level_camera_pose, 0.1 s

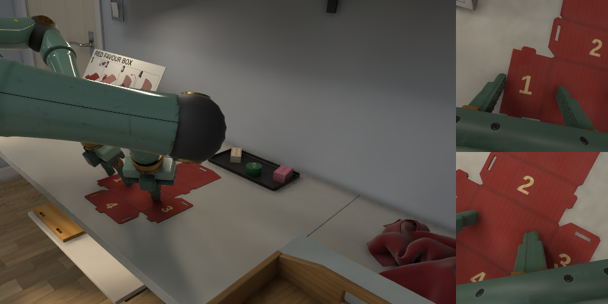R -152 461 787, 3 90 44, 100 -1 -5, 0. L -266 462 873, 30 91 29, 73 -2 -68, 77. Base. Camera 478, 2 39 92, 100 -6 0
R462615447503590544600499495000 L434615468530591529573498432077 B500500500

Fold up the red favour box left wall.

R462617447502590544600500495000 L435613468531591528573496432076
